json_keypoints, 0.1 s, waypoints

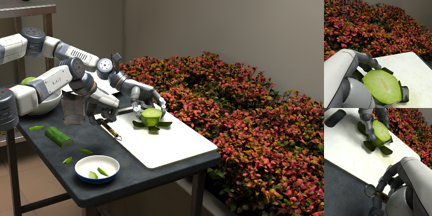R 458 216 67, -1 -1 -100, 74 67 -1, 1, tips 18 35 106, 19 56 108, 6 45 62, -10 43 56, -22 42 50. L 560 382 48, 45 -68 -58, -84 -54 0, 63, tips 15 -10 124, 23 -90 126, 6 -86 125, -10 -41 65, -21 -39 58. Camera 863 -1000 722, -17 89 -42, 98 21 5
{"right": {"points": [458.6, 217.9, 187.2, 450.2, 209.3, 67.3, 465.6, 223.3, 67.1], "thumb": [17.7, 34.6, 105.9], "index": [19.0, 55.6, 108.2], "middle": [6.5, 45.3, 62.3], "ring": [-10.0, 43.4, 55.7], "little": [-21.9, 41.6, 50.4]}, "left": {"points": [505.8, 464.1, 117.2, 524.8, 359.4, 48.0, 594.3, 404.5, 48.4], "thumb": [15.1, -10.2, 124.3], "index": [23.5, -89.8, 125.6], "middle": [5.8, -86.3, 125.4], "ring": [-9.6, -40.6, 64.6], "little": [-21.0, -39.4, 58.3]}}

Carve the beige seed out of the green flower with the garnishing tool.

{"right": {"points": [458.6, 217.2, 187.3, 450.7, 209.6, 67.4, 465.8, 223.2, 67.2], "thumb": [18.7, 43.5, 101.8], "index": [20.6, 46.1, 102.8], "middle": [6.5, 44.4, 63.1], "ring": [-10.2, 43.6, 55.6], "little": [-21.5, 41.6, 50.3]}, "left": {"points": [505.7, 464.6, 117.5, 532.2, 364.9, 48.3, 586.3, 399.8, 48.6], "thumb": [16.1, -27.8, 122.8], "index": [22.6, -78.5, 125.5], "middle": [5.8, -76.1, 124.3], "ring": [-10.5, -40.5, 58.8], "little": [-20.6, -39.3, 53.9]}}
